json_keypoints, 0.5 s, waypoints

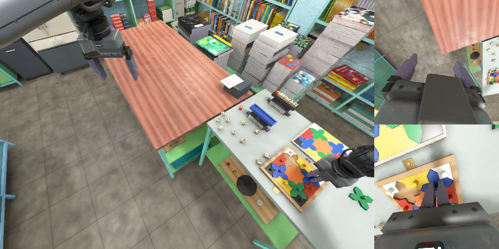R 336 -520 829, 0 0 -100, -91 -41 0, 10. L 604 214 1128, 0 0 -100, 0 -100 0, 94. Base. Camera 229 -1 1419, 53 -1 -85, -2 -100 0
{"right": {"points": [336.5, -519.4, 948.9, 350.2, -513.3, 828.8, 322.4, -525.8, 828.9]}, "left": {"points": [603.9, 214.0, 1248.5, 604.1, 157.0, 1128.5, 604.1, 271.0, 1128.4]}, "base": [0.0, 0.0, 0.000]}

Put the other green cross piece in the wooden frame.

{"right": {"points": [336.3, -519.4, 952.8, 358.4, -509.6, 832.8, 314.2, -529.5, 832.8]}}
